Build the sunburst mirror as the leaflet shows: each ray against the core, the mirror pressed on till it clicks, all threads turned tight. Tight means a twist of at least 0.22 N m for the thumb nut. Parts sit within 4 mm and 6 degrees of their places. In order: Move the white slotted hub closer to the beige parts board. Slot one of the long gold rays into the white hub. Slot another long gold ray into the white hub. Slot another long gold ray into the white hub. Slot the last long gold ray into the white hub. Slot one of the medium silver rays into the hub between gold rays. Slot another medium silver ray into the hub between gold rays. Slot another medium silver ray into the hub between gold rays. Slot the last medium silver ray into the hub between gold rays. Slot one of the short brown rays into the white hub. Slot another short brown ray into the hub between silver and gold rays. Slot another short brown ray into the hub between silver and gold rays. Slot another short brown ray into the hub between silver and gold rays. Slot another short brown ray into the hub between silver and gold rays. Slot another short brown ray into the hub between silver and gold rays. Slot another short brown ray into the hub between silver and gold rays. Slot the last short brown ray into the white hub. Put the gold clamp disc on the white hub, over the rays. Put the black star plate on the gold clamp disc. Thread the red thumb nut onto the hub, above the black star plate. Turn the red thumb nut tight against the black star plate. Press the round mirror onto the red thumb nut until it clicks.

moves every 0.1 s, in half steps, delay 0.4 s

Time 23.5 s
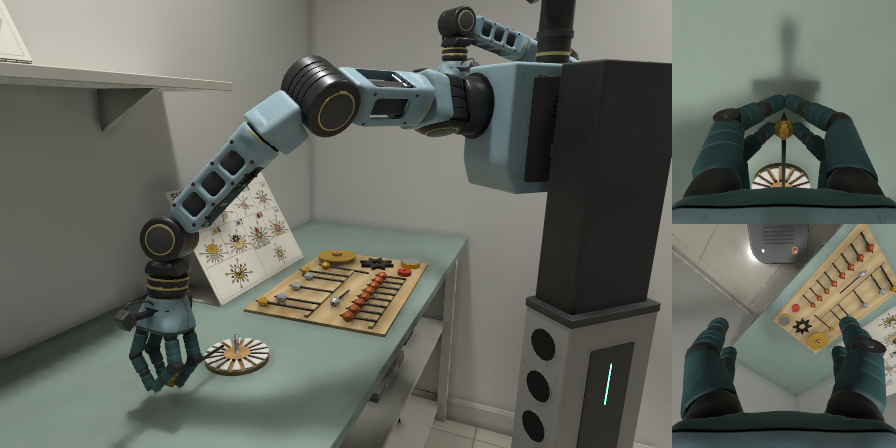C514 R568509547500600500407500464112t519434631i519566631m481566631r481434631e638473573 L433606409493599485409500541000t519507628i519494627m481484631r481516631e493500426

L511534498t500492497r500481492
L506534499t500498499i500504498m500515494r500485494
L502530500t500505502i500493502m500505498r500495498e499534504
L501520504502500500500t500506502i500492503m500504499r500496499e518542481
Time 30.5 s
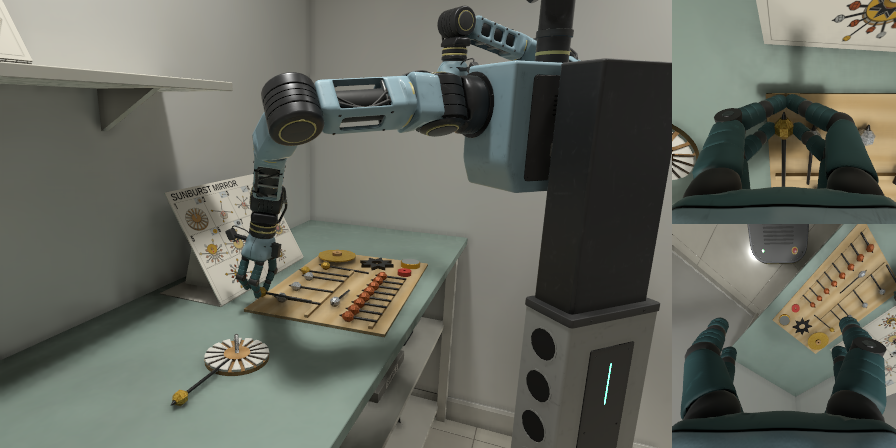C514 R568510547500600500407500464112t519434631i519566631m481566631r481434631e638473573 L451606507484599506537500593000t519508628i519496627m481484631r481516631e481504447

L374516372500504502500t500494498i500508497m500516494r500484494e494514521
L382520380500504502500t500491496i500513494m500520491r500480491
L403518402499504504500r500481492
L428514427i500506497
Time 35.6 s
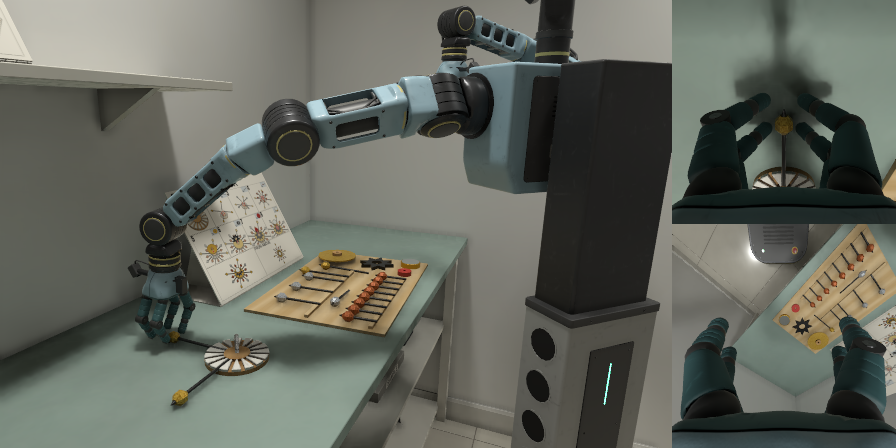C514 R568510547500600500407500464112t519434631i519566631m481566631r481434631e638473573 L413613467494600502541500591027t519521631i519478631m481478631r481522631e479514459

L584470634503498505500
L594486650503498505500
L600492657503498505500
L602496658
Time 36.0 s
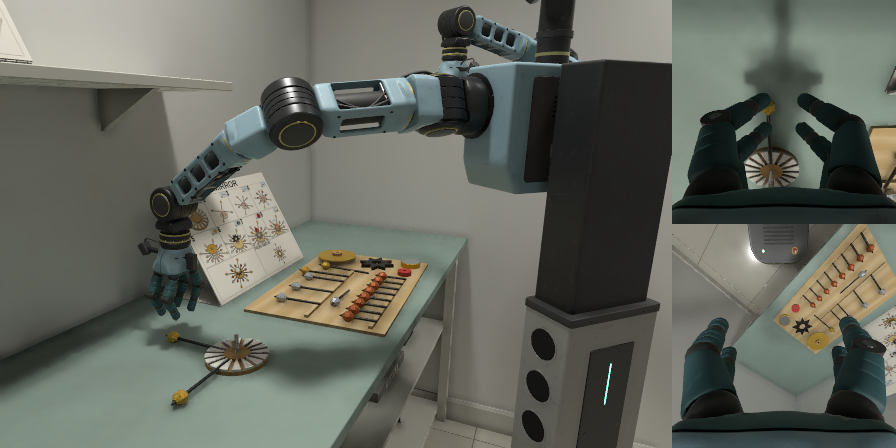C514 R568509547500600500407501464112t519434631i519566631m481566631r481434631e638473573 L418603475494600503541500591027t519521631i519478631m481478631r481522631e480506448

L604496658503498505500
L604498658
L605498656503498505500e482518584
L603498656503498505500e485518599
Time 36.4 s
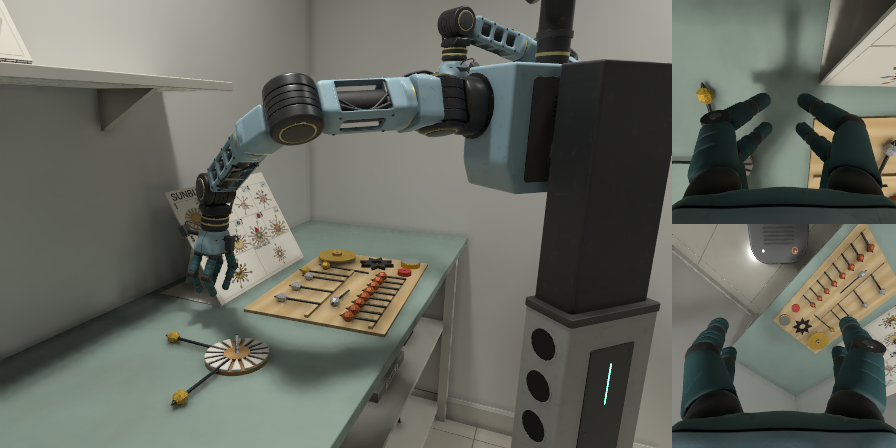C514 R568510547501600500407501464112t519434631i519566631m481566631r481434631e638473573 L432601498491600503540501592027t519521631i519478631m481478631r481522631e481505447

L603498656503498505500e489514610
L603498656503498505500
L601496656503498505500
L597498645503498505500
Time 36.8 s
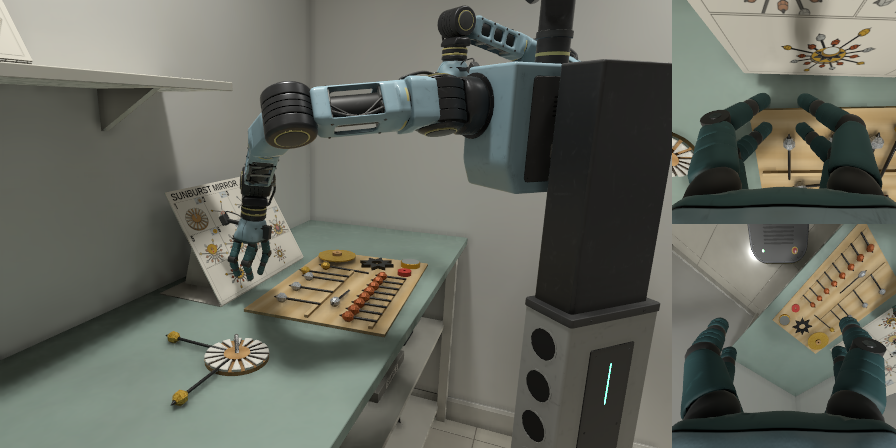C514 R568509547500600500407501464112t519434631i519566631m481566631r481434631e638473573 L448601523488599504539501592027t519521631i519478631m481478631r481522631e478507456

L588502629
L569506599504498503500
L548506568
L527504538
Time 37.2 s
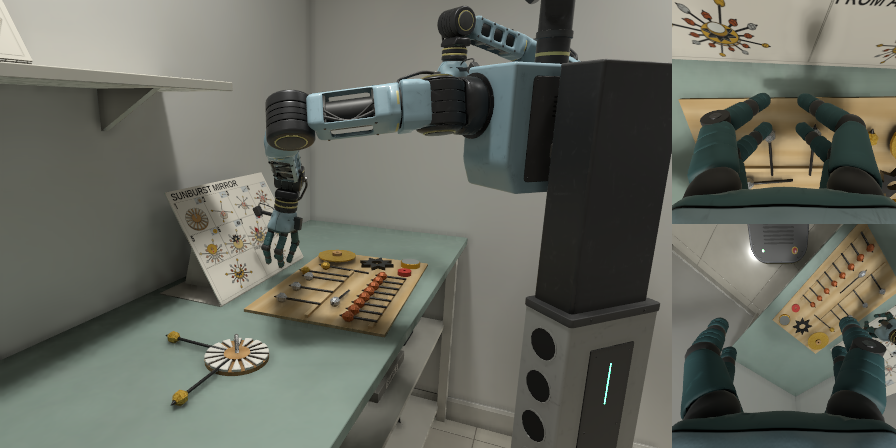C514 R568510547500600500407501464112t519434631i519566631m481566631r481434631e638473573 L463601547486599505537501593027t519521631i519478631m481478631r481522631e477510475

L515502517
hold
hold
hold
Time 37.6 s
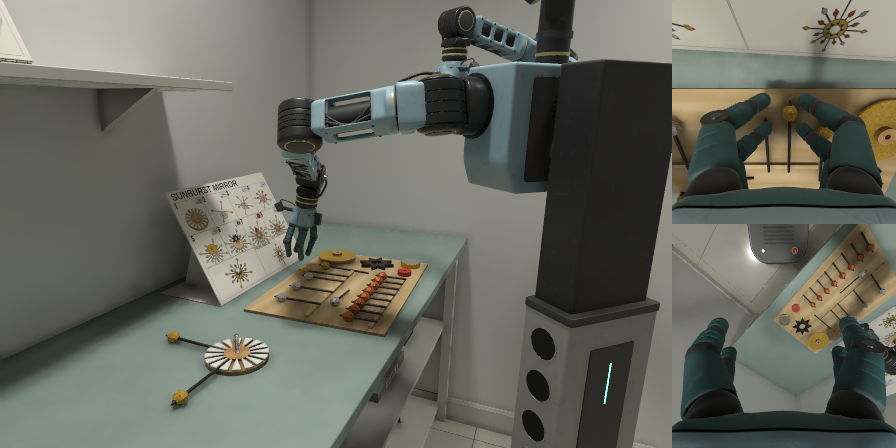C514 R568510547500600500407500464112t519434631i519566631m481566631r481434631e638473573 L473602563485599505536501593027t519521631i519478631m481478631r481522631e480513490

hold
hold
L500498498
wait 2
L500498498
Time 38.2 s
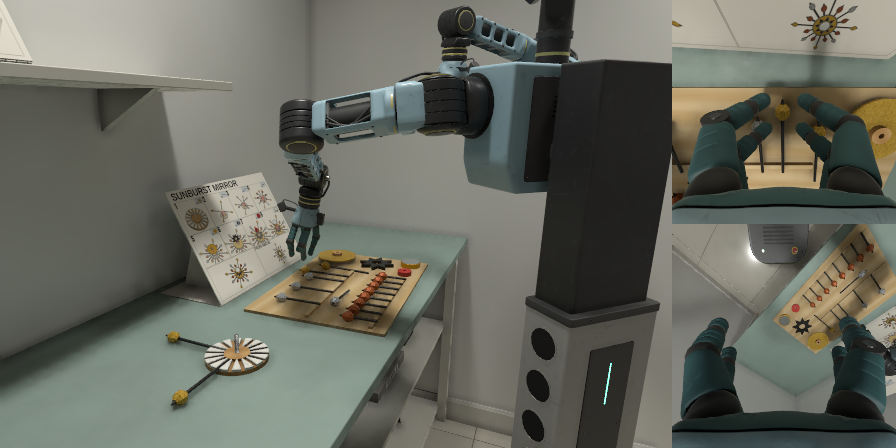C514 R568509547500600500407500464112t519434631i519566631m481566631r481434631e638473573 L474602565484599506537500593027t519521631i519478631m481478631r481522631e481513493

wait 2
L500516498
L498532498
L498548498
L498552498
L500546498
L500534498t500496500i500505500m500504500r500495500
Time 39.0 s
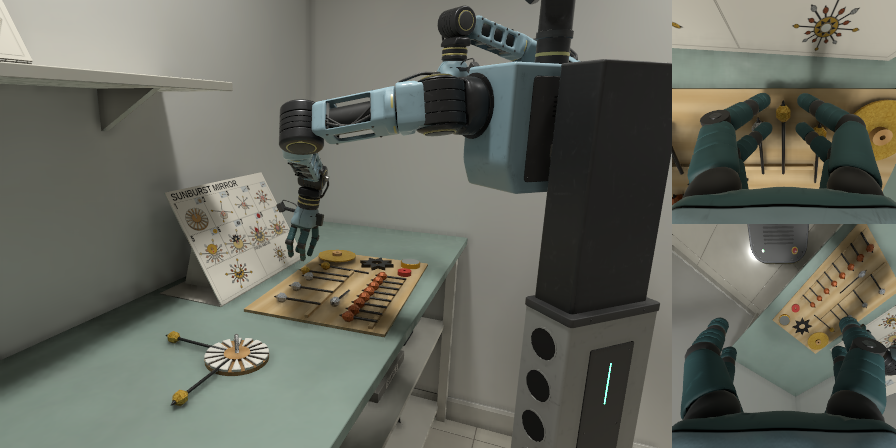C514 R568509547500600500407500464112t519434631i519566631m481566631r481434631e638473573 L474603565484599506536500593027t519521631i519478631m481478631r481522631e481514493

L502520498r500491500
Lt500496500i500505500m500504500r500496500
Lt500496500i500505500m500504500r500496500
L502500498t500496500i500505500m500499500r500501500
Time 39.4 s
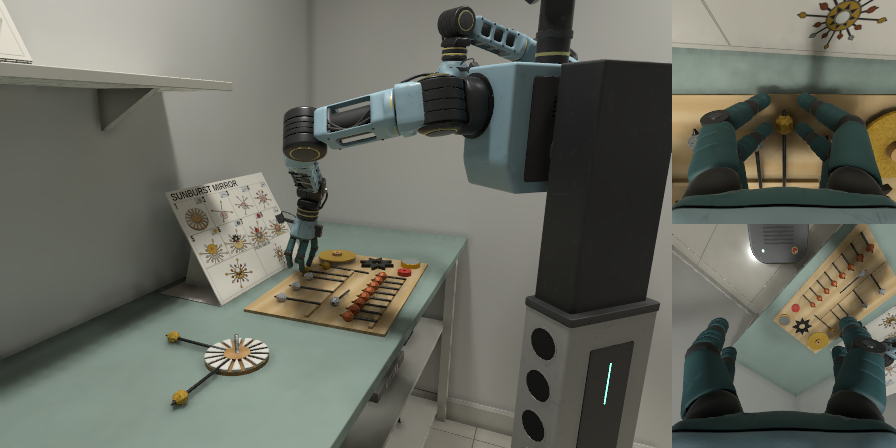C514 R568510547500600500407500464112t519434631i519566631m481566631r481434631e638473573 L473611564485599506536500593027t519521631i519478631m481479631r481522631e483517495

Lt499500500i500501500m500501500r500499500
Lt500498499i500505498m500507498r500493498
Lt500494497i500511495m500514495r500486495
Lt500489496i500517492m500520492r500480492
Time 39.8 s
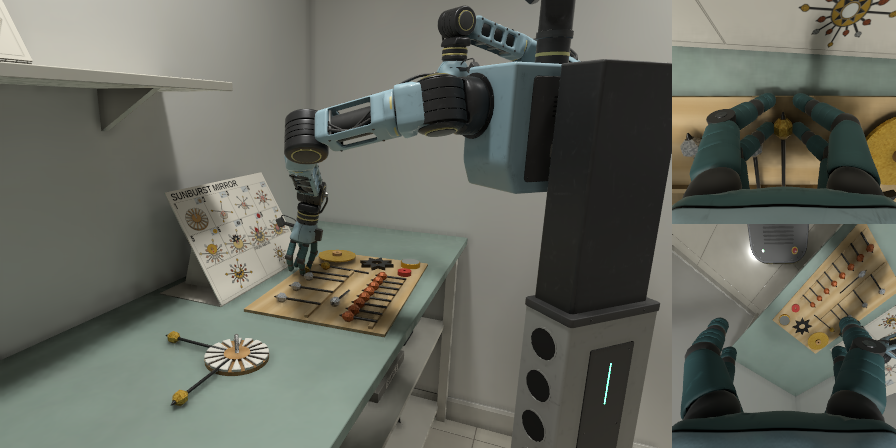C514 R568509547500600500407500464112t519434631i519566631m481566631r481434631e638473573 L473613564484599506537500593015t519516631i519485631m481482631r481517631e483518496

Lr500481491
Lt500495498i500508496m500519492
Lt500501500i500501500m500512495r500488495
L502488498t500506502i500493503m500504499r500497499
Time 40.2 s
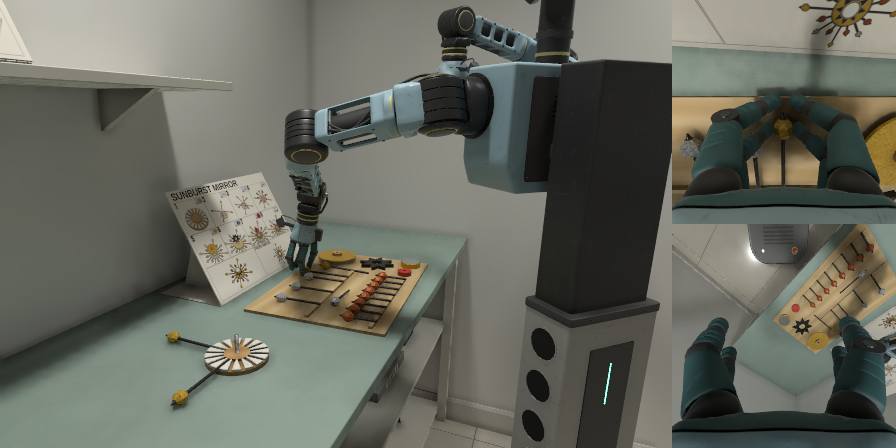C514 R568510547500600500407500464112t519434631i519566631m481566631r481434631e638473573 L473613564484599506537500593000t518509628i519495627m481483631r481516631e483519496

L502474498r500496499
L501456492500504500500t500503501m500505498
L501438482500510500500t500496498i500505497m500513495r500487495
L501436453500528500500t500491496i500513493m500520491r500480491
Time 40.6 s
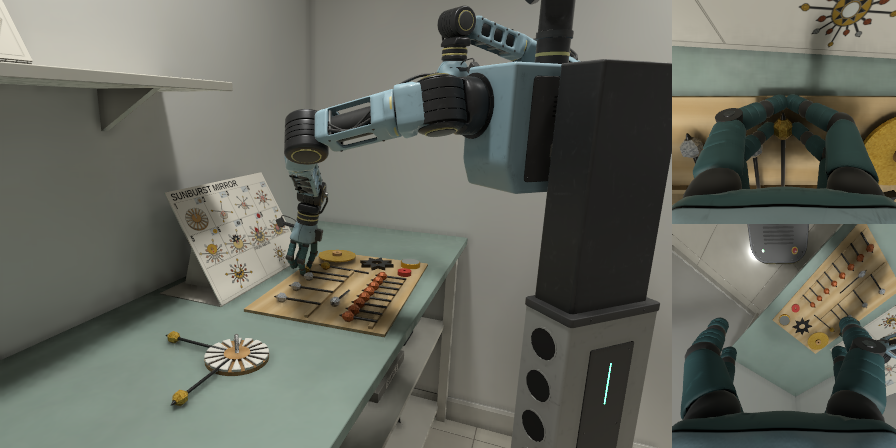C514 R568510547500600500407500464112t519434631i519566631m481566631r481434631e638473573 L473613564484599506537500593000t518510629i519495628m481482631r481516631e483518496

L499442418500550500500m500519492
L495460375500576500500t500496499i500507497m500518493r500482493
L494478340498598500500t500503501i500496502m500508497r500492497
L494492316498612500500t500506502i500492503m500504499r500496499
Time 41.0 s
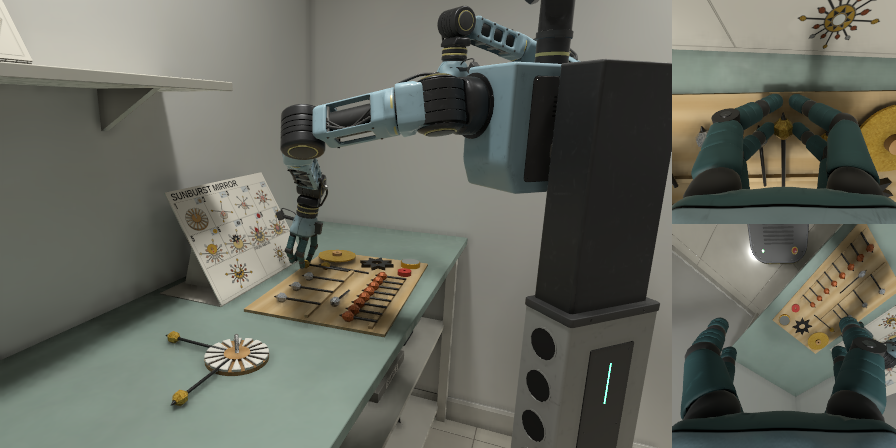C514 R568510547500600500407500464112t519434631i519566631m481566631r481434631e638473573 L473607563484599507539500592002t518511629i519493628m481483631r481516631e482516493

L494500306498620500500t500505502i500493503
L495506302498624500500t500500501i500499500m500509497r500491497
L495512302498624500500t500493497i500509496m500516494r500484493e552462343
L493518311498618500500t500491496i500513494m500520492r500480491e556466366
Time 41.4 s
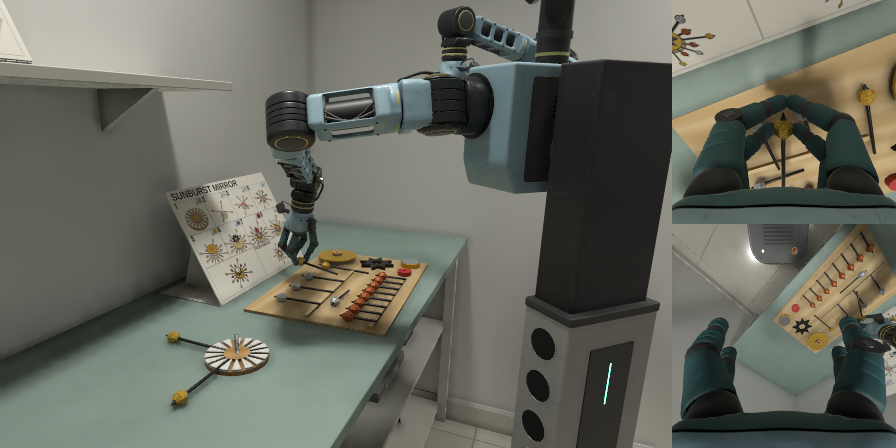C514 R568510547500600500407500464112t519434631i519566631m481566631r481434631e638473573 L472601545488598513572500569000t518510628i519495627m481483630r481516631e477510474

L494524326498608500500r500481492e553474394
L496522361500588500500t500497499i500506498m500518493r500482493
L499520398500564500500t500503502i500496502m500508498r500492498
L500514437500540500500t500506502i500492503m500504499r500496499
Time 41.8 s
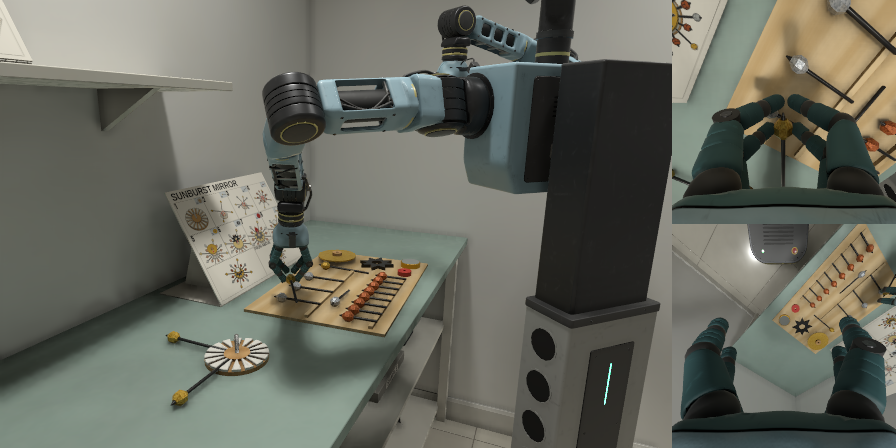C514 R568510547500600500407500464112t519434631i519566631m481566631r481434631e638473573 L471602514498599517599501510000t518509628i519495627m481483631r481516631e481505445

hold
Lt501500500i500499500m500509497r500491497
Lt500493498i500509496m500516494r500484494
Lt500491497i500513494m500520492r500480492
